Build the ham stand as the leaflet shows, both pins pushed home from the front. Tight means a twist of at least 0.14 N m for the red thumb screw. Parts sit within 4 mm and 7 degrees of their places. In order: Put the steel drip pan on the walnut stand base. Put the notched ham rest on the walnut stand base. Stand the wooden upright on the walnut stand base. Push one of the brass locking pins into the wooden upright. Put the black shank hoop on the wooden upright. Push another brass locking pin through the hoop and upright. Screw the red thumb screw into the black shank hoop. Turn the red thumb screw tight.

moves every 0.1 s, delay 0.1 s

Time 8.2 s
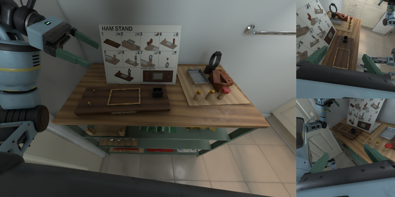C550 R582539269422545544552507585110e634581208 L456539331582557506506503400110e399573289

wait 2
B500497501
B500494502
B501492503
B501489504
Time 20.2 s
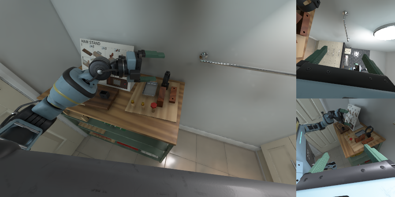C550 R583541279422545544552507585110e635582215 L512561339594521525527406480110e399580291

L494535510520499522500e502501500
L492533511518499521500e502501500
L490530511518499520500e501502500
L488526511517499519500e501502500
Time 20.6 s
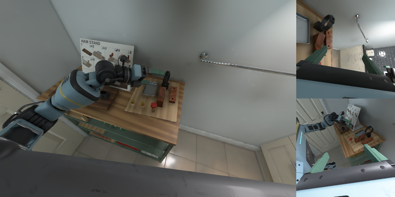C550 R583541279422545544552506585110e635582215 L510576344583542536555430454110e400581290

L488522511515499519500e502501500
L488518511513499517500e502501500
L488517510512499516500e502501500
L488515510511499515500e501501500
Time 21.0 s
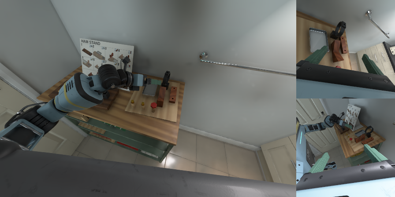C550 R583541279422545544552506585110e635582215 L505584349571552547569456443110e400581290

L489511509510500513500e501501500
L490510508509500512500e501501500
L491508507508499511500e501501500
L492506506507499509500e501501500
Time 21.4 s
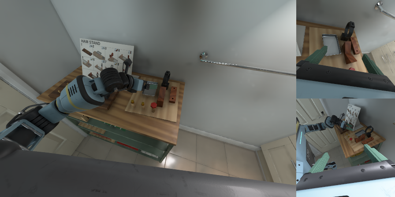C550 R583541279422545544552507585110e635582215 L500590353560557556577481439110e400582290

L492505505506499508500e500501500
L493504504504499507500
L495502503503500505500
L497502503502500503500
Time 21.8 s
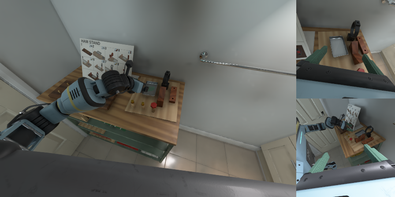C550 R583541279422545544552506585110e635582215 L497592355551559563579496439110e401582290

hold
L500500500501500501500
L500499500
hold
